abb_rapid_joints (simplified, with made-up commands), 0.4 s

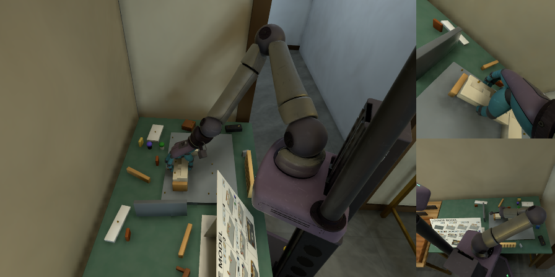R joints 48 64 48 124 30 -25 -88, 461 47 74, -1 0 -100, 89 46 -1, 52, tips 14 14 124, 24 81 126, 6 81 125, -10 43 56, -22 42 51. Torso joints 794. Base. Camera 74 635 889, 31 -66 -68, -89 -46 4
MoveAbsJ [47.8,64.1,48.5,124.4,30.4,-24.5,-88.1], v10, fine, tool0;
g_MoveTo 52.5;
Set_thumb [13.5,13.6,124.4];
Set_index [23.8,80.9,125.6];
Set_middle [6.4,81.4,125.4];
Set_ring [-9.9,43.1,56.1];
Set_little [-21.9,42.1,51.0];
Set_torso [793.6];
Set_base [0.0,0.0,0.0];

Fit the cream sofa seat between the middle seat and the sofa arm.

MoveAbsJ [48.3,66.6,48.3,123.8,29.4,-25.7,-89.1], v30, fine, tool0;
g_MoveTo 37.5;
Set_thumb [15.5,35.6,121.4];
Set_index [22.8,69.1,124.4];
Set_middle [5.8,70.4,123.1];
Set_ring [-10.2,42.6,55.8];
Set_little [-21.4,41.5,51.6];
